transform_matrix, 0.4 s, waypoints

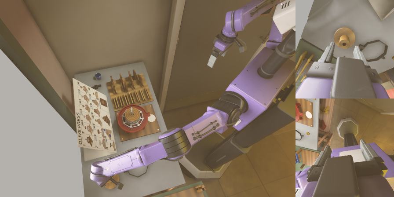R 259 39 432, 0 0 -100, 0 -100 0, 94. L 288 763 84, 0 0 -100, 0 -100 0, 63. Base. Camera 69 732 1085, 35 -38 -86, -71 -70 2
right matrix: 1.000 -0.001 0.000 0.259 -0.001 -1.000 0.001 0.039 0.000 -0.001 -1.000 0.432; gripper: 0.094
left matrix: 1.000 0.002 0.004 0.288 0.002 -1.000 -0.002 0.763 0.004 0.002 -1.000 0.084; gripper: 0.063
base: 0.000 0.000 0.000

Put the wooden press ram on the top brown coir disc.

right matrix: 1.000 -0.001 0.000 0.259 -0.001 -1.000 0.000 0.040 0.000 0.000 -1.000 0.432
left matrix: 1.000 0.001 0.001 0.289 0.001 -1.000 -0.001 0.764 0.001 0.001 -1.000 0.038
